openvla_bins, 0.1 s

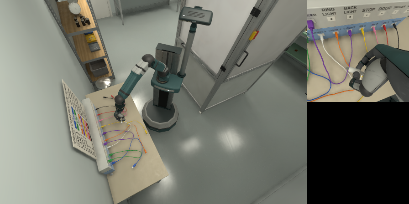R -260 165 1184, 40 80 45, -80 6 60, 1, tips 18 35 106, 18 57 109, 6 45 63. Base. Camera 1283, 1 -54 -84

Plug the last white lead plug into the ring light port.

124 132 127 123 135 138 0 128 129 128 128 128 128 128 128 128 128 128 128
